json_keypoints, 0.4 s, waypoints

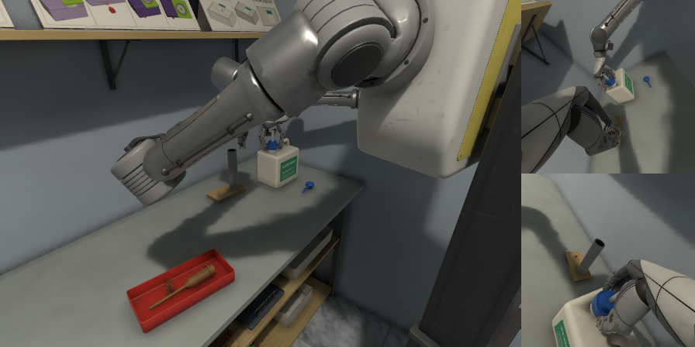R 759 -170 196, 0 -1 -100, 66 75 0, 46, tips 13 19 134, 26 80 136, 7 81 135, -11 43 71. L 564 99 332, 8 7 -99, -65 76 0, 8, tips 16 -32 134, 17 -66 135, 7 -47 76, -11 -44 68. Base. Camera -183 546 629, 74 -51 -44, -57 -82 0
{"right": {"points": [758.7, -169.5, 315.8, 737.3, -194.7, 195.9, 780.5, -145.5, 195.8], "thumb": [13.4, 19.0, 134.1], "index": [25.7, 80.2, 135.8], "middle": [6.6, 81.1, 135.2], "ring": [-11.0, 43.2, 71.0]}, "left": {"points": [553.7, 91.3, 451.8, 554.4, 110.1, 332.4, 572.8, 88.6, 332.5], "thumb": [15.6, -32.3, 134.1], "index": [16.7, -66.4, 135.4], "middle": [7.1, -47.3, 76.0], "ring": [-11.0, -44.3, 67.5]}, "base": [0.0, 0.0, 0.000]}

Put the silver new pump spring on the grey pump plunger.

{"right": {"points": [760.2, -169.9, 315.7, 740.2, -182.5, 195.8, 779.5, -158.2, 195.6], "thumb": [18.5, 63.7, 118.0], "index": [23.7, 57.4, 129.5], "middle": [5.6, 60.5, 127.4], "ring": [-11.0, 43.2, 68.0]}, "left": {"points": [553.8, 91.3, 451.8, 557.2, 107.0, 332.4, 570.1, 91.8, 332.5], "thumb": [16.6, -42.7, 131.5], "index": [17.8, -56.2, 132.5], "middle": [7.1, -47.2, 73.4], "ring": [-11.0, -44.2, 64.9]}}
